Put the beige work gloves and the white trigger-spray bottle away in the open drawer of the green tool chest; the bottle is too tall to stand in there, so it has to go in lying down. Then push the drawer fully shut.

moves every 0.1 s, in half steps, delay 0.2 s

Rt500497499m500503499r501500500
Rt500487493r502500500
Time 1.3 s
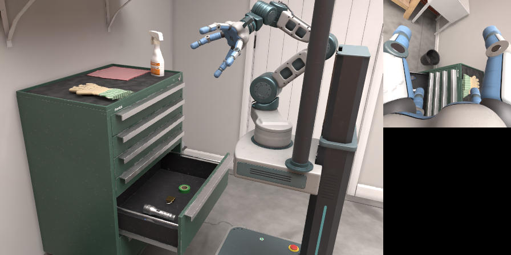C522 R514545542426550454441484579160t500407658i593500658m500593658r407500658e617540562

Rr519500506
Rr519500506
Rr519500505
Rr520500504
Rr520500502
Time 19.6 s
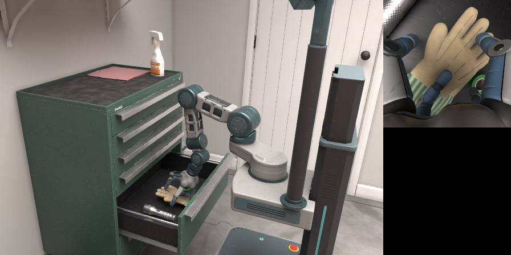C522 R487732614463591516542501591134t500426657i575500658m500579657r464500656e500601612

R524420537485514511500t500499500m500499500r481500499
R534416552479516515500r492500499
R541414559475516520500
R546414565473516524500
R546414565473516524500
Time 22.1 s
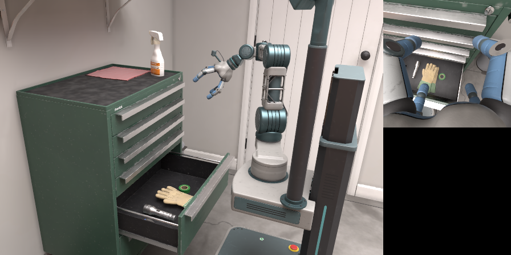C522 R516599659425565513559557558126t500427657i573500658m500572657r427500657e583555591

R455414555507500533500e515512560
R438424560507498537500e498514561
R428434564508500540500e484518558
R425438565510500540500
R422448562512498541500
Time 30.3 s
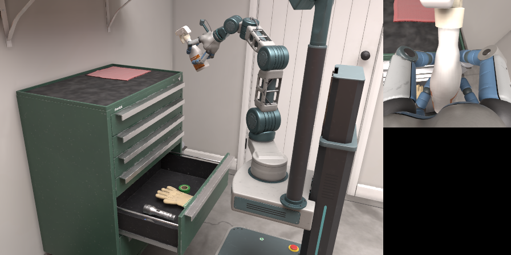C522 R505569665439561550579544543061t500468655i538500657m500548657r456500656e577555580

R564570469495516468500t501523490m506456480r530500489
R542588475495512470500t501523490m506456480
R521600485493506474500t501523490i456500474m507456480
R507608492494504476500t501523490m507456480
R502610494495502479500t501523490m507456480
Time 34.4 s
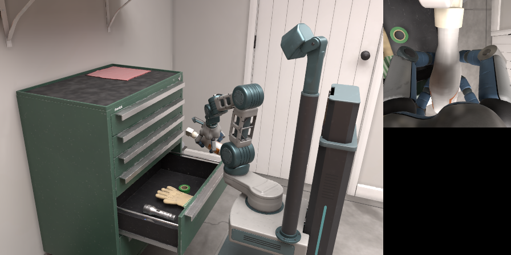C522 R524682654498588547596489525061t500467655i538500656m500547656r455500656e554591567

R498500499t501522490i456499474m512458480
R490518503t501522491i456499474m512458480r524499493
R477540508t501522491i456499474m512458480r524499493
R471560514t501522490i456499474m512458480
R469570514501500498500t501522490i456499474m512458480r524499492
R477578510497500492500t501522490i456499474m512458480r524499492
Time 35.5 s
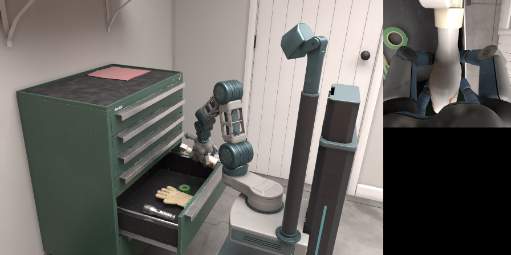C522 R517708658505590544595482526061t500467655i538500656m500547656r455500656e535593590

R501570503494500487500t501522490i456499474m512458480r524499492
R497564501496500488500t501522491i456499475m512458481r523499493
R499554502497500490500t501522490i456499474m513458480r523499492
R498546499498500495500t501522490i456499474m513458480r524499492
R500534500497500497500t501522491i456499474m513458481r524499493
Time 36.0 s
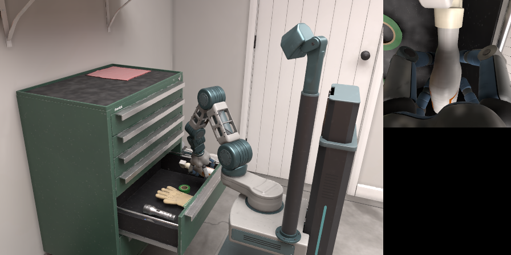C522 R518730659519591538591469527061t500467655i538500656m500547656r455500656e518608607

R500526500t501522491i456499475m513458481r523499493
R501524498499498497500t501522490i456499474m513458480r523499492
R501522498499500497500t501522490i456499474m513458480r523499492
R498514499t501522490i456499474m513458480r523499492
R500504500500500500500t501522491i457499475m513458481r523499493
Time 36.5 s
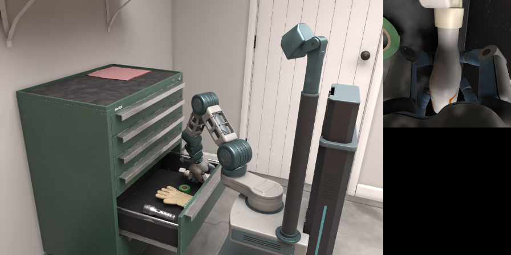C522 R518739659522591536590467528061t500467655i538500656m500547656r455500656e513614611

Rt501522491i458499476m513458481r523499493
Rt501522491i458499476m513458481r523499493
Rt501522491i457499476m513458481r523499493
Rt500494500i495500497m503502500r486500500
R500502500t500490500i514500501m500518501r485500500
Rt500487500m500518500r484500500
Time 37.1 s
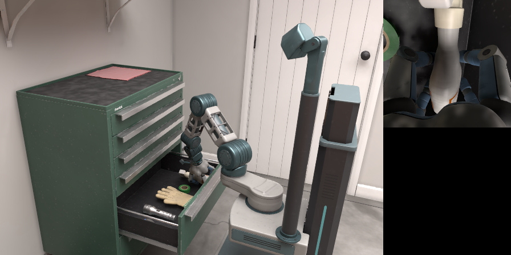C522 R518740659523590536590466527061t500467655i538500656m500547656r455500656e513615611

Rt500491500i517500502m500519500r484500499
Rt500499500i513500500m500519499
R500502500t500510500i506500500m500513500r496500500
R500502500500500500500t500520498i501500499r506500500
Rt500521498r510500501
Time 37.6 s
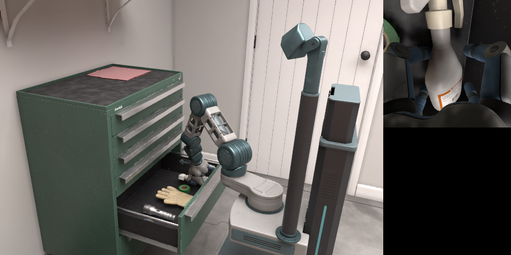C522 R518740659523591536590466528099t500456656i556500657m500574656r435500655e513615612

Rt500516497
Rt500507498
Rt500496499m500497500r504500500
Rt500486500m500495500r504500500
Rt500482501m500493501
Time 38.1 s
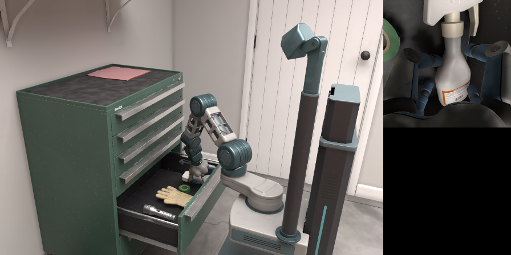C522 R518740659523591536590466528087t500473654i554500656m500578656r445500656e513615612

Rt500488501m500493501
Rt500499501m500493501
R496492494t500505500
R491468484t500506500m500495501
R489444474m500498501
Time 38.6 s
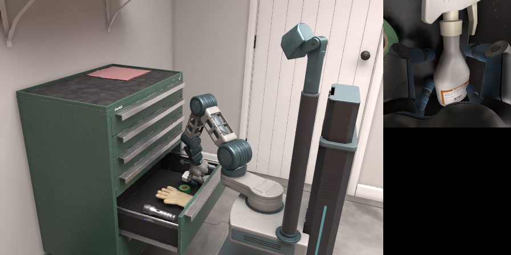C522 R518740659523590536590466528095t500460655i554500656m500574657r448500656e513615611

R490432470t500500501m500503501
R488428470497502501500t500497502i501500501m500505500
R488420470493502502500t500496502
R488410470491504501500t500496501m500503500
R489400468489504502500
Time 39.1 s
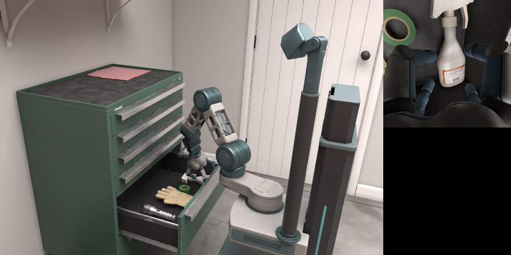C522 R515724652522591535590467528095t500461657i555500657m500574658r448500656e517604601

R496394473483506504500e567458444
R514392482481506505500t500499500e574468458
R536398495479508505500
R558406505477508504500
R579424512476508506500
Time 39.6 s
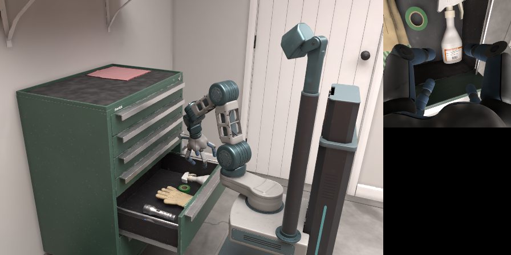C522 R515698645519595523593475528100t500457657i555500657m500577657r448500656e532593585

R597450504479508505500
R611476492483506504500
R614494482486504503500
R613500480486504503500
R611504479487506501500
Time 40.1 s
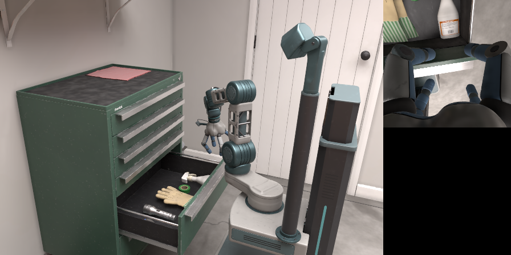C522 R541684643515599504595485526101t500457657i555500657m500577658r448500656e551590579

R605512479489506502500
R584530483491504501500
R559550486
R531566491498500499500
R510566497
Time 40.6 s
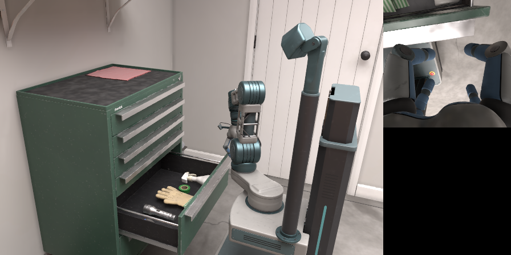C522 R564689638513599495596489524101t500457657i555500657m500577658r448500656e559590578

R484550507499500502500
R467532513501500503500
R457516517504500506500
R445510526508500512500t500494502i501500500
R432512531510500519500t500489503i503500501
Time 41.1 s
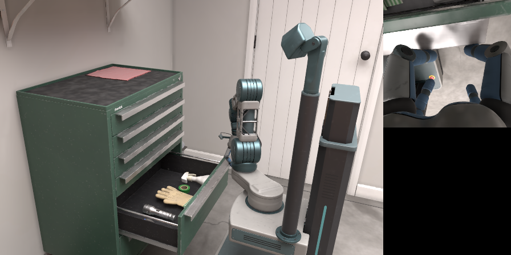C522 R563701638511599494597490524096t500462656i554500657m500577658r448500656e558590587

R425512533511500526500t500485504i504500501
R422512534514500531500t500481503i502500500e506502517
R420512533516500532500t500481502i499500500e507502520
R419512531515500534500t500486500e504504523
R417510532515500534500t500495499e502506529
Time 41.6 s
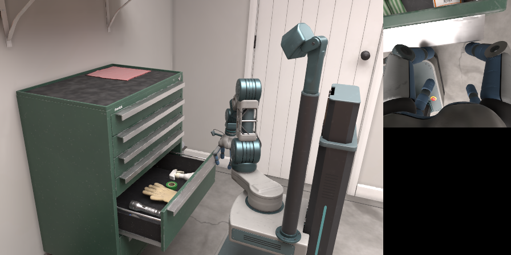C522 R544704648487599505596511524108t500450659i557500658m500577658r448500656e558591592

R414508533515500534500t500505497
R410506538516500532500t500512496
R407506541514502529500t500516496
R406506543511502528500t500513498
R402506537510498525500t500504501i506500500
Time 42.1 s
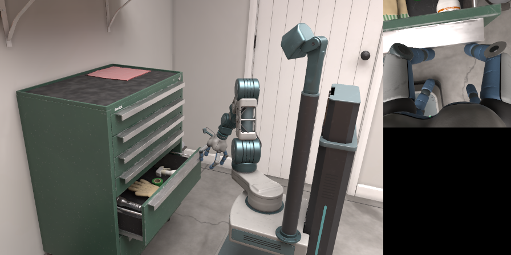C522 R521707657461591518590534526097t500460655i552500657m500577658r448500656e557593601

R408506533509498521500t500494503i512500500
R424502529509498516500t500491503i516500500
R442500522506498511500t500493502i518500500
R457500517506498507500i518500500
R464500514505498504500t500498500i514500500
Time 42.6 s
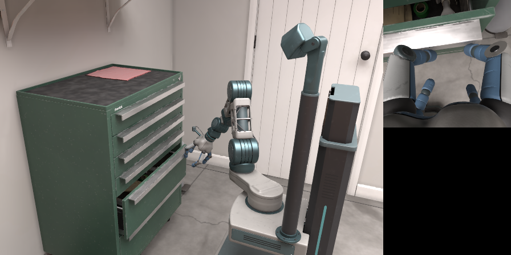C522 R501708666447582523584546528099t500459657i558500657m500577658r448500656e551598611

R468498516503498503500i509500500
R473500513i500500501
R483500506i489500500
Ri485500500
R489504496i483500499
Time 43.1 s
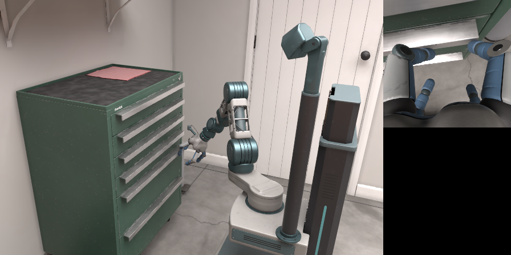C522 R496707669445580525583548529101t500457658i561500657m500577658r448500656e548600613

Ri487500499
R499502497t500485501i505500500m500478500r497500501
R516498491t500468500i521500501m500490500r485500501
R539490483t500452498i533500501m500506500r474500501
R557474475501498498500t500440492i538500500m500526500r465500501
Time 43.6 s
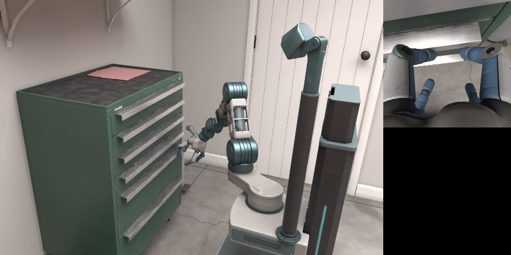C522 R495708669445580524583548530092t500457657i549500657m500567658r447500657e547600613

R567460470501496496500t500446486i530500499m500526499r472500500
R574446469500494494500t500485498m500517499r482500499
R572436470501492492500t500509506
R565432472502490490500t500517509
R560434474502490488500t500510505
